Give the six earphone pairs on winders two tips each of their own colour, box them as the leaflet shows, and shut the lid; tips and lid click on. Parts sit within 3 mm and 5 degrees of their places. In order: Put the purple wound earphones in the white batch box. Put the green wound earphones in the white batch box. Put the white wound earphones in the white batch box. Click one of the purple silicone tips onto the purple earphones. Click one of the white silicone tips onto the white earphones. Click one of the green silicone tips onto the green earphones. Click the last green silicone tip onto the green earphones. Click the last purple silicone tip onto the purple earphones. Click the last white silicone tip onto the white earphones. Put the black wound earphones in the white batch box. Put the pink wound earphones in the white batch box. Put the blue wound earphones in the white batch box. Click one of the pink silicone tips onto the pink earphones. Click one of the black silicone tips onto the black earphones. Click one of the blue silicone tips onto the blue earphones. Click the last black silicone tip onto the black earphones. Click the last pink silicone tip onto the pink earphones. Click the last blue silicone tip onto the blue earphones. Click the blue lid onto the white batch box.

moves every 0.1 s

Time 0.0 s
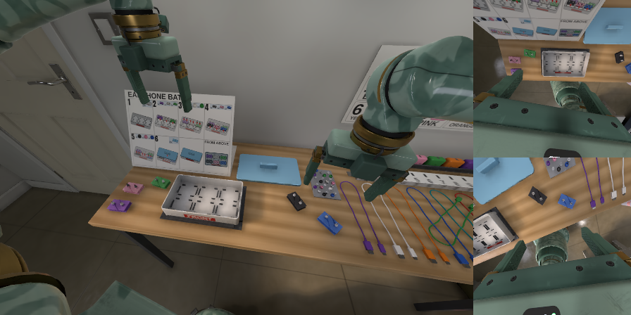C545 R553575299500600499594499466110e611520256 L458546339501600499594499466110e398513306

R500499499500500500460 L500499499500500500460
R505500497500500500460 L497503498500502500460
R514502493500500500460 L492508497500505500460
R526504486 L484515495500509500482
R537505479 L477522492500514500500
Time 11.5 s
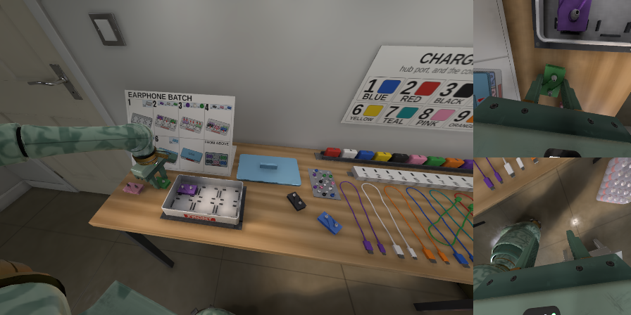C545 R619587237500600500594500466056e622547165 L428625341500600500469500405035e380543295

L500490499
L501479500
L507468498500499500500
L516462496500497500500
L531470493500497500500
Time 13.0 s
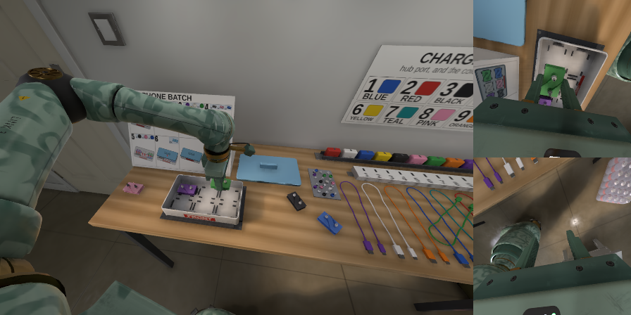C545 R619587236500600500594500466056e622547165 L489608327499600500485500401035e418533322

L525505494500498499500
L512503498
L503501500
hold
hold
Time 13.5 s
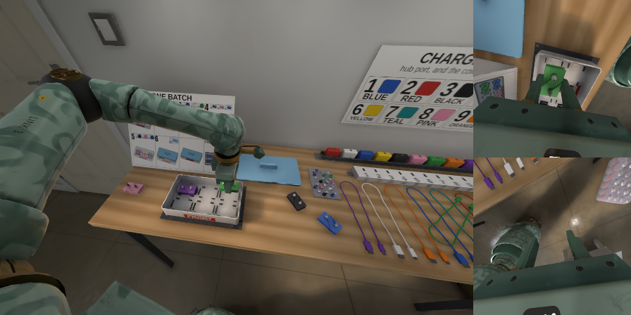C545 R619587236500600500594500466056e622547165 L494610327500600500486500401035e425534324

L499508500
L499516500e503507501
L500519500
L500518499
L499516499
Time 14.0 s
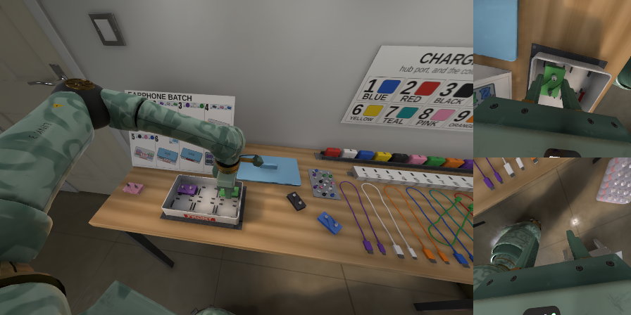C545 R619587237500600500594500466056e622547165 L493619327500600500486500401035e426538324

L499512500
L500508500
L500506500
L500504499
L500503499
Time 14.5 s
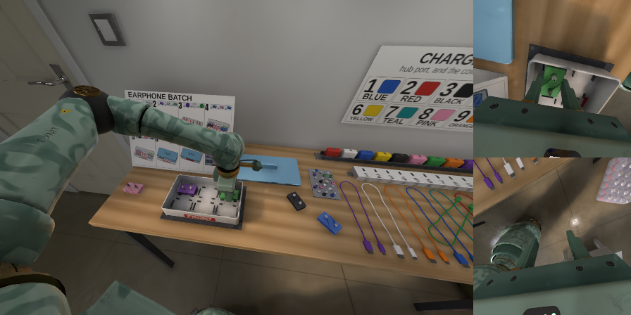C545 R619587237500600500594500466056e622547165 L493623327500600500486500401035e427541324

hold
hold
L500500500500500500510
L500500500500500500505
hold
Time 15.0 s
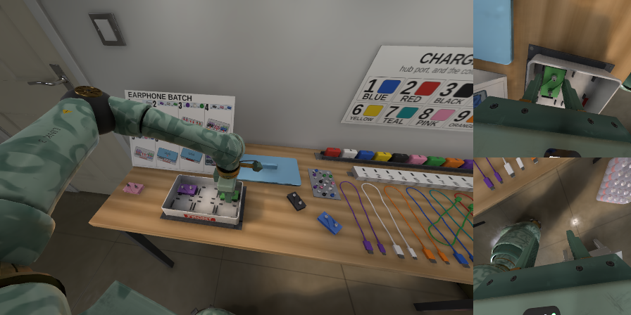C545 R619587237500600500594500466056e622547165 L494623327500600500486500401040e427541325

hold
L499498500
L499490500
L500481500500499500500
L500475499500496500500
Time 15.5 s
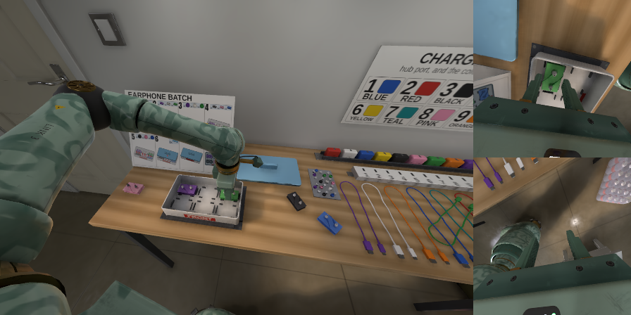C545 R619587237500600500594500466056e622547165 L493618327500600500488500401040e426539324

L500474499500493500500
L500481499500488500500
L501490499500484500512
L502494498500482500500
L503495498500482500500
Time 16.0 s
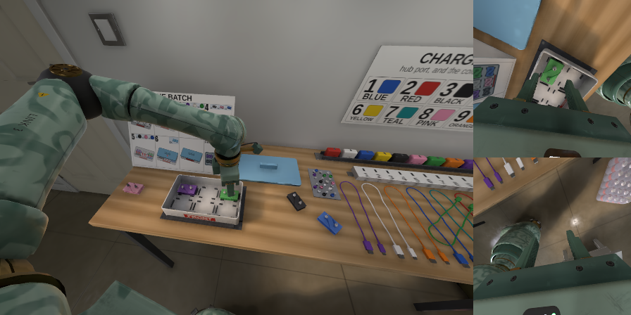C545 R619587237500600500594500466056e622547165 L494610326500600501515501401052e426532324

L503496497499482500500
L503496497500482500500
L504497497500483500500
L504498496500483500500
L504498496500482500500
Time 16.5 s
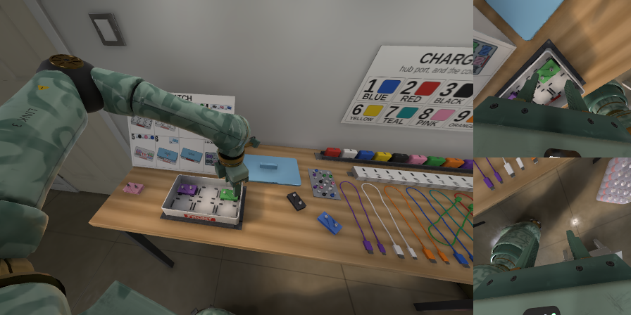C545 R619587237500600500594500466056e622547165 L496609325500600500548500412052e429529324

L504498496500482500500
L504498495500482500500
L504498495500483500500
L504499496500483499500
L504499496500482499500
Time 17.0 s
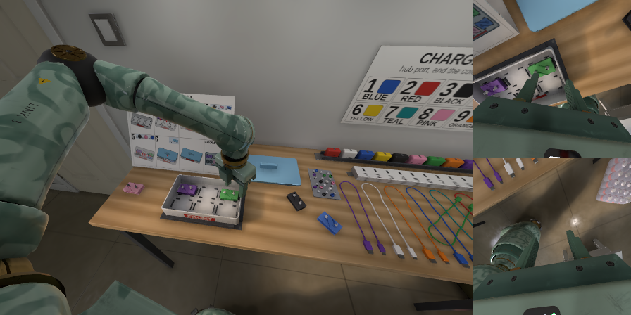C545 R619587237500600500594500466056e622547165 L499608322500600500575500434052e432525324

L505499496500483500500
L504499496500484500500
L503499497500487500500e506493499
L502500498500492500500
L501500499500496500500
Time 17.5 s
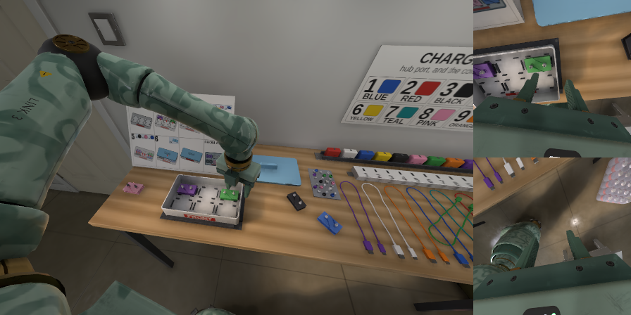C545 R619587236500600500594500466056e622547165 L501608321500600500589500454052e436522323

hold
hold
hold
B501497499
B504492496
B507486493
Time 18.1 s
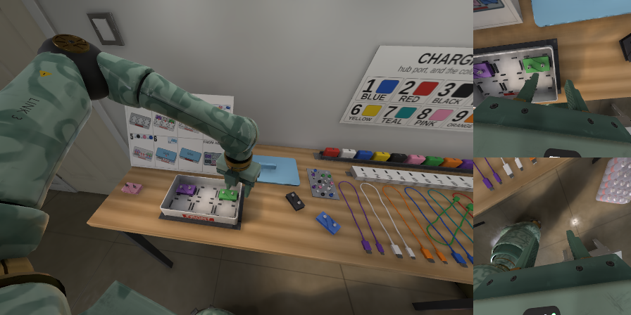C545 R619587236501600500594500466056e622547165 L501608321500600500589500454052e436522323

B509480491
B512475489
B514470486
B516465483
B519460481
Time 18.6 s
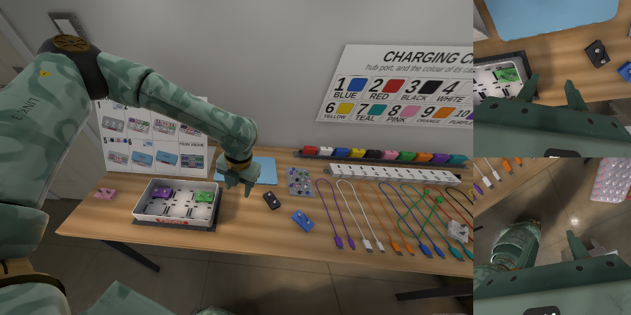C545 R619587236501600500594499466056e622547165 L501608321500600500589500454052e436522323

B520457480
B522453478
B523449476
B524446475
B525445475
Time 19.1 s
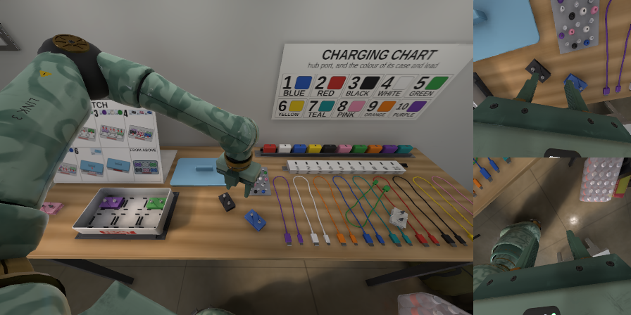C545 R619587236500600500594500466056e622547165 L501608321500600500589500454052e436522323

B526444474
B527442473
B527441473
B526442473
B525443473
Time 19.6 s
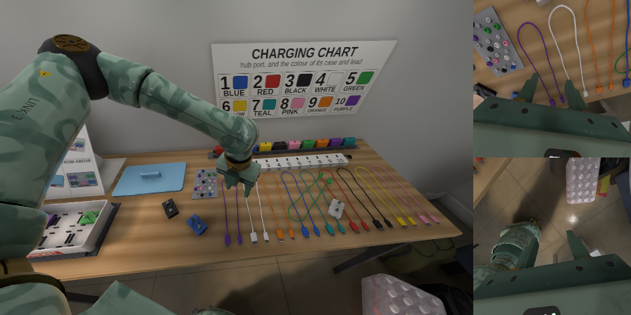C545 R619587236500600500594500466056e621547165 L500608321500600500589500454052e435522323

B525444474
B525447475
B524449476
B522452478
B520456480
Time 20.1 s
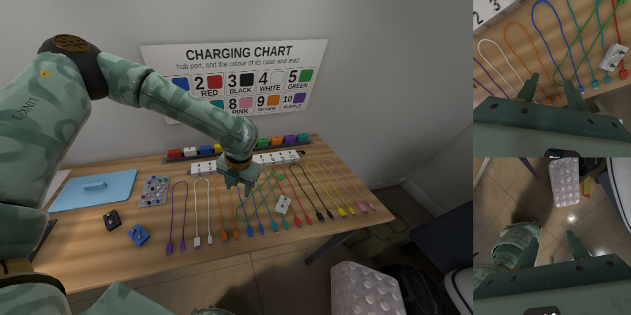C545 R619587236500600500594500466056e621547165 L500608321500600500589500454052e435522323

B518460481
B517464483
B515469486
B512474488
B509480490
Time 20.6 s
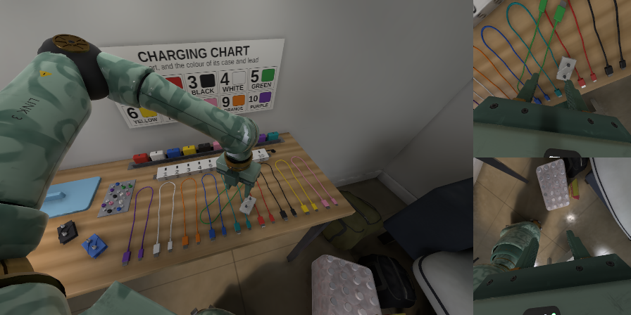C545 R619587236500600500594500466056e621547165 L500608321500600500589500454052e435522323

R498499499500500500500 B507486493
B504491496
hold
hold
hold
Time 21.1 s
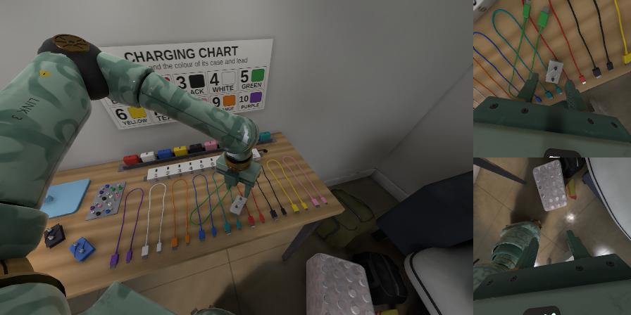C545 R619587236500600500594500466056e622547165 L501608321500600500589500454052e436522323

hold
hold
hold
L500501499
L501506496
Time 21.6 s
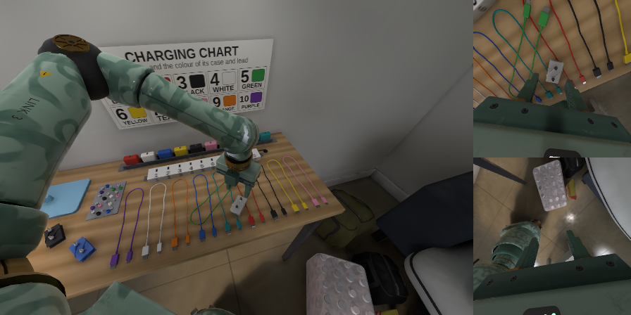C545 R619587236500600500594500466056e622547165 L501608321500600500589500454052e436522323

L502512492
L502514490
L502513491
L501508494
hold
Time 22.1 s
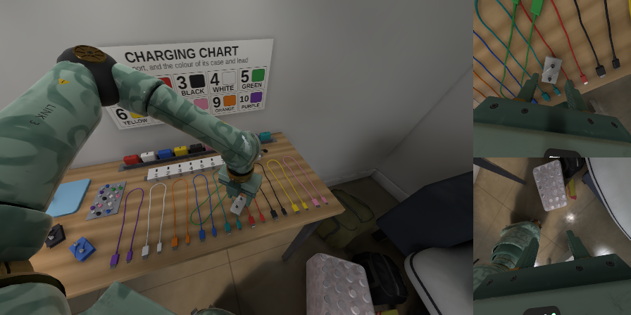C545 R619587236500600500594500466056e622547165 L502614317500600500589500454052e439525324

hold
hold
L500507503500499500497
L499514506500499500497
L499514505
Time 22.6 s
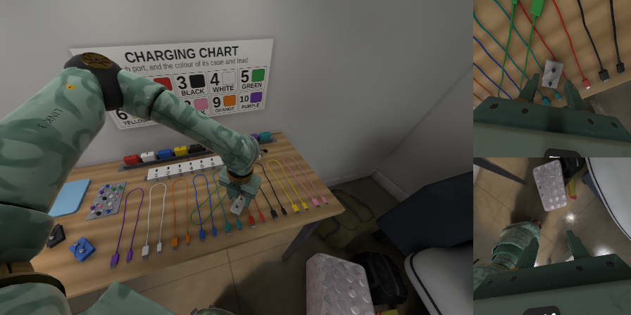C545 R619587236500600500594500466056e622547165 L501618318500600500589500455049e439528325

L500512501
L500511499
L500510499
L500508500
L500507500
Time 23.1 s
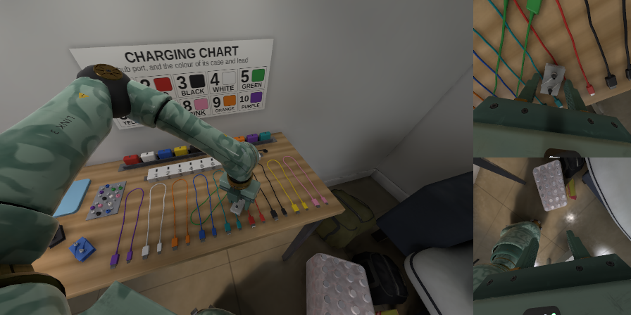C545 R619587236500600500594500466056e622547165 L501624319500600500589500455049e440532325

hold
L500501500
hold
hold
L500499499500499500478
hold
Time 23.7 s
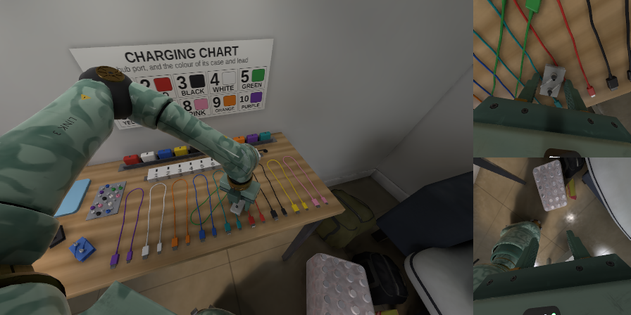C545 R619587236500600500594500466056e622547165 L502625318500600500590500455037e440533325

hold
hold
L499498500
L499490500
L499480500500501500500
L496471501500506500500
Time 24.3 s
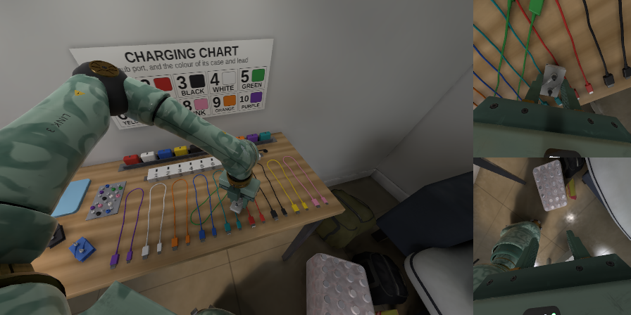C545 R619587236500600500594500466056e622547165 L501620319500600500589500455035e439530325

L491466503500511500500
L481472506500515500500
L472482509500518500500
L468491511500518501500
L466495511500518501500
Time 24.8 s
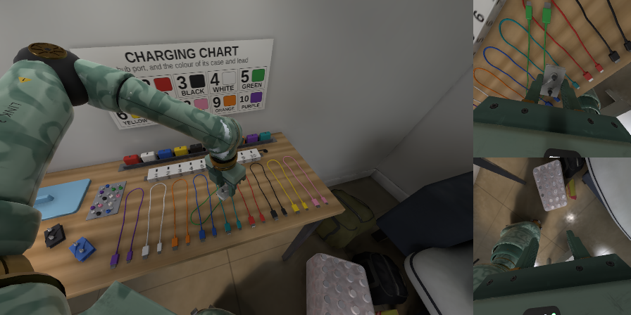C545 R619587236500600500594500466056e622547165 L490608322501600500573500431035e424525322

L465498511500519501500
L465499511500518501500
L465500512500518501500
L465500512500519501500
L466500511500519501500
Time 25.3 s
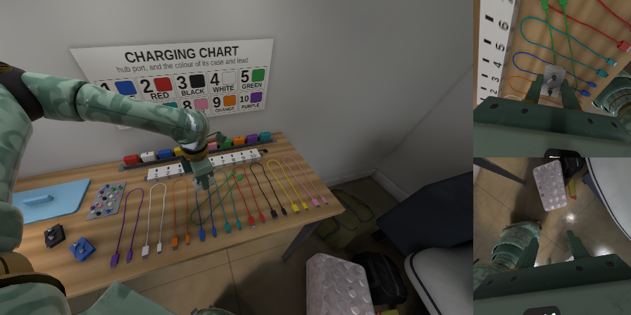C545 R619587236500600500594500466056e622547165 L471608329501600500543500410035e404529315

L466500511500518501500
L465500512500518501500
L465499512500518500500
L466499511500518500500
L466500511500519501500
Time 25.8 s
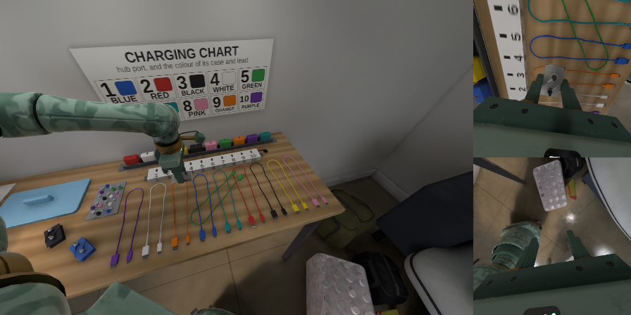C545 R619587236500600500594500466056e622547165 L452608335501600499509499400035e389534305

L466500512501519501500
L466500512501518501500
L466500511500518500500
L468499510500517500500
L475499508500513501500
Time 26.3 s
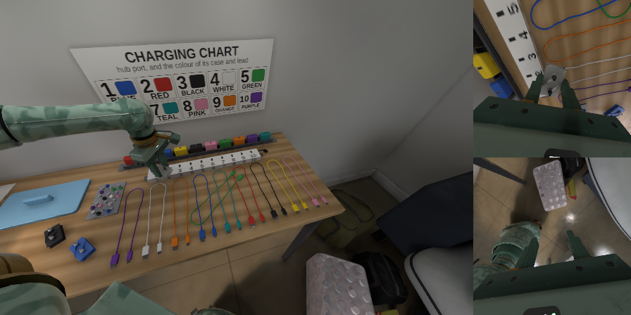C545 R619587236500600500594500466056e622547165 L433608342501600500474500403035e380538295

L483499505500509501500
L491500503500505500500
L497500501
hold
hold
hold
